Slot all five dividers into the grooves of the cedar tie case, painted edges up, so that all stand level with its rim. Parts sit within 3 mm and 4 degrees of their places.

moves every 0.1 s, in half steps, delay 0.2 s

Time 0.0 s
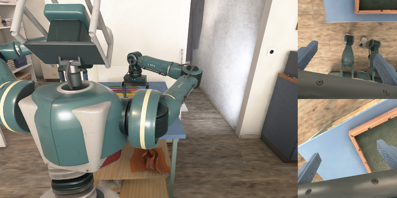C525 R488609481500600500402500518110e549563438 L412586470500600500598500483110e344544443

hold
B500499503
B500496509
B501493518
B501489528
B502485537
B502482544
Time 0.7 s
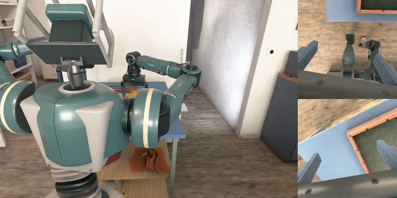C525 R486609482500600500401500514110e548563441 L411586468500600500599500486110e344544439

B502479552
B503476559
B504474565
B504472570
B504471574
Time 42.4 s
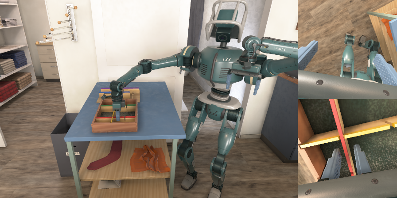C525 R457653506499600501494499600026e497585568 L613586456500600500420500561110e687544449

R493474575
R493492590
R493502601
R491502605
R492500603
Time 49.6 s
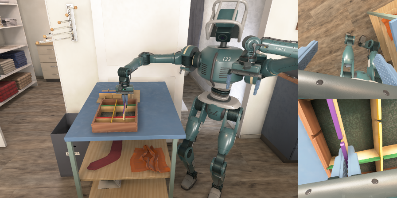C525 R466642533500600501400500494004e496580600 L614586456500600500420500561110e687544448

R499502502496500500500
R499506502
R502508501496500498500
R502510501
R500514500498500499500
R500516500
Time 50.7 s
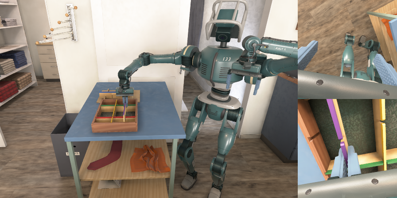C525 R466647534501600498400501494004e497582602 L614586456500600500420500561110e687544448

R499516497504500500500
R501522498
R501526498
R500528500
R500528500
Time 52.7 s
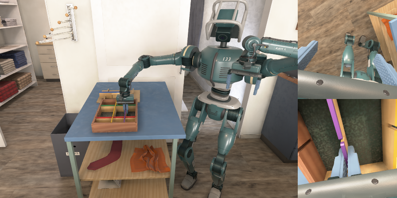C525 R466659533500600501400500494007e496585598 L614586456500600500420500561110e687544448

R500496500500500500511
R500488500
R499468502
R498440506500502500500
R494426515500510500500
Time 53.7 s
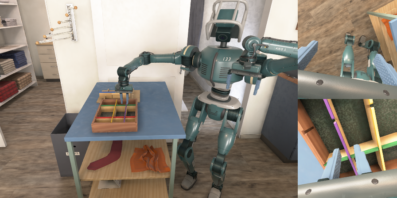C525 R463642541500600501400500510026e498580606 L614586456500600500420500561110e687544448

R464502598500560500500
R464502598500560500500
R464502598500560500500
R464502598500560500500
R463500599500562500500
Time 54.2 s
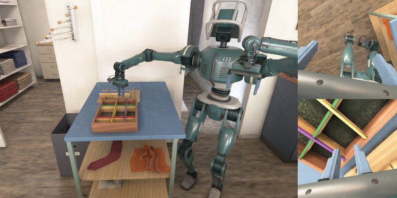C525 R453642567501600500421501562026e504578621 L614586456500600500420500561110e687544448

R464500598500562500500
R465502594500558500500
R466504586502552501500
R473508571502544501500
R481514551500532500500
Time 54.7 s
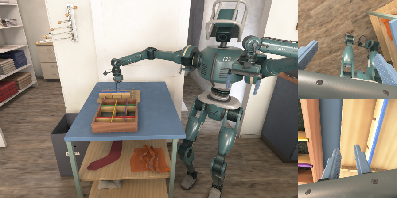C525 R444642594500600499469501595026e508576630 L614586456500600500420500561110e687544448

R490518528500518500500
R495516511
R498510504500502500500
hold
hold
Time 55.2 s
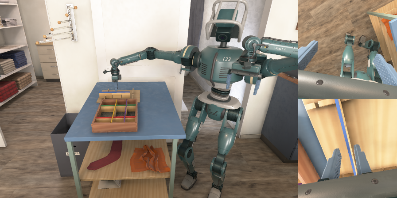C525 R439645606500600500494500600026e509576630 L614586456500600500420500561110e687544448

R501508498
R498516499
R498528499
R500538500
R501538498
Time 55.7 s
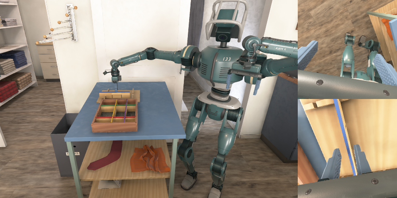C525 R439648607500600499495501600026e508577629 L614586456500600500420500561110e687544448

R500532500
R500522500
R500514500500500500474
R500510500
R500506500
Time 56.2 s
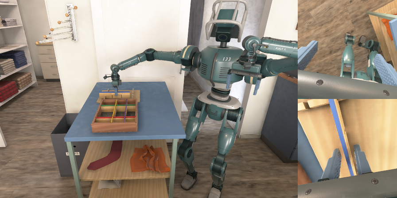C525 R439656607500600500494500600026e507578627 L614586456500600500420500561110e687544448

hold
hold
hold
hold
R500488500
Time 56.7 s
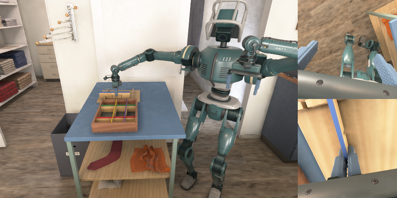C525 R439658607500600500494500600004e507579627 L614586456500600500420500561110e687544448

R501470498
R501442492
R506422481
R510418461502498501500
R514432436
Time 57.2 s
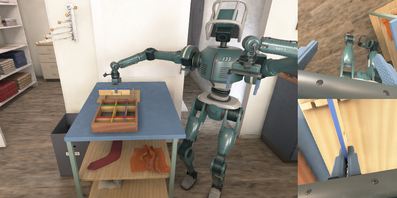C525 R439649605500600500495500600004e508577629 L613586456500600500420500561110e687544448

R516460414
R520488400
R522498394
R522500394e475504457 Le500500500
R523500393
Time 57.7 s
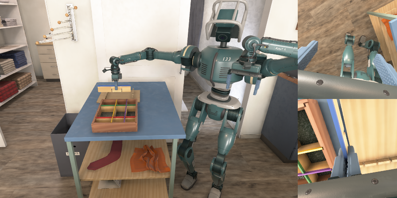C525 R444637584500600501494499600004e506577626 L614586456500600500420500561110e687544448

R522498394500500500500
R524500395
R522500394
R522500394
R522500396
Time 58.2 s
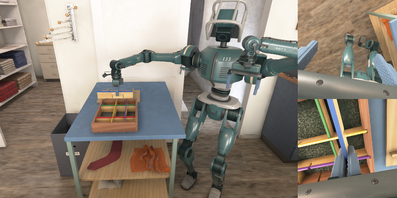C525 R450637554500600501494499600004e499579612 L614586456500600500420500561110e687544448

R518502404
R518508414500498500500
R514520436
R508528460
R503524482
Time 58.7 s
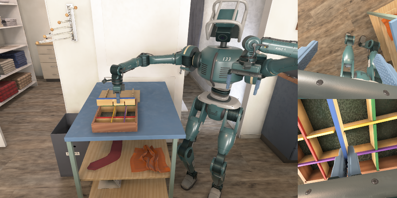C525 R455638528500600501493499600004e495581592 L614586456500600500420500561110e687544448

R500514494
hold
R500500500
R500500500
Re498490499
hold
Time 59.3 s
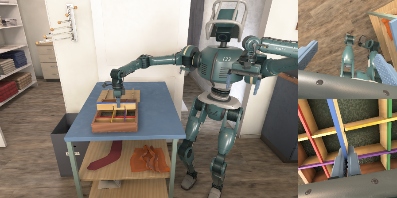C525 R456643524500600501493499600004e495583587 L614586456500600500420500561110e687544448

hold
hold
R502502501501502503500
R504504502500502506500
R504506502500500506500
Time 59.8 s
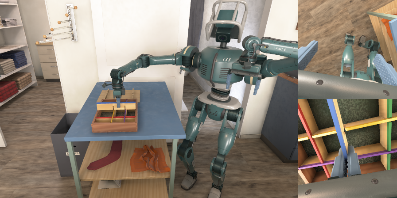C525 R456643524500600501493499600004e495582587 L614586456500600500420500560110e687544449

R502508501498500504500
R500514500499500502500
R500516500
R503514499
R503510499
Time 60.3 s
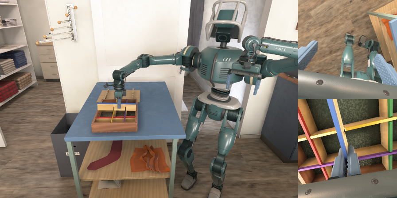C525 R457645524496600500494499600004e495582589 L614586456500600500420500561110e687544449

R502508501501500498500
R502510501500500496500
R500514500500500494500
R499518497500500494500
R499522497
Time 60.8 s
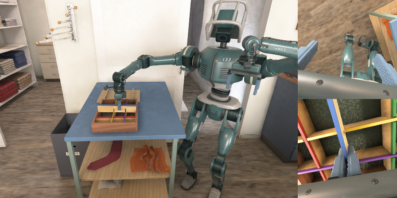C525 R457648524497600500494500600004e495583589 L613586456500600500420500561110e687544449

R500526500
R500530500
R500528500
R501524498
R499518497
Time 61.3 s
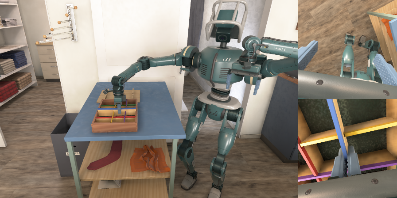C525 R456655524500600501494499600004e495586586 L614586456500600500420500561110e687544449

R499512497
R501508498
hold
hold
R500500500
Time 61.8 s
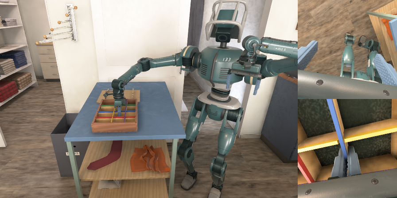C525 R456659524500600501494499600004e495588585 L614586456500600500420500561110e687544449

hold
hold
hold
R500500500500500500511
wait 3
R500498500500500500511
R500494500
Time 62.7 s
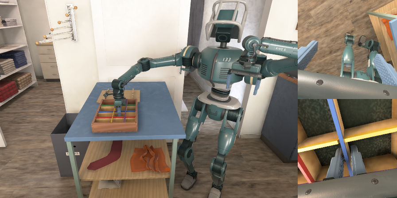C525 R456659524500600501494499600015e495588586 L614586456500600500420500560110e687544449

R502480501
R504458502
R509440504500500500540
R520430510500500500540
R534426518500500500535
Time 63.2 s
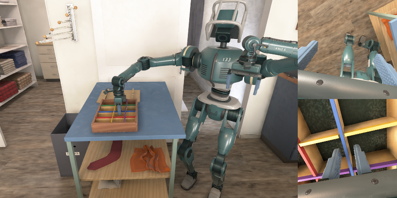C525 R457652524500600501494499600030e495586587 L613586456500600500420500561110e687544449

R548424526
R558426533
R563428535
R562434534
R553450529
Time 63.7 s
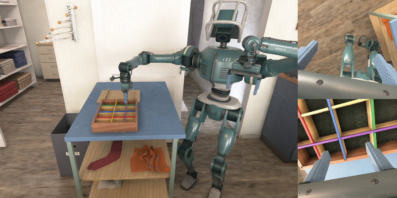C525 R469632531499600500494500600070e496579599 L614586456500600500420500561110e687544449

R541468521
R527486513
R514496508
hold
hold
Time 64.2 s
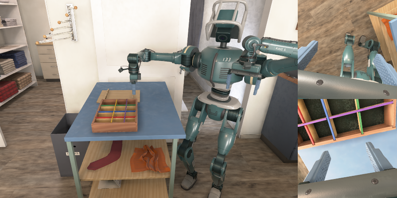C525 R480622537500600500494500600070e498576608 L614586456500600500420500561110e687544449

hold
hold
hold
hold
hold
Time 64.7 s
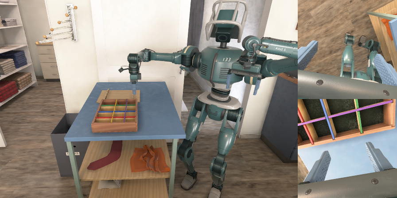C525 R481622537500600500494500600070e498576609 L614586456500600500420500561110e687544449

hold
hold
hold
hold
hold
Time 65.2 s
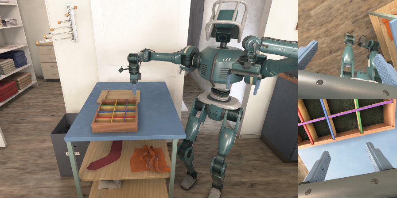C525 R481622537500600500494500600070e498576609 L614586456500600500420500561110e687544449

done
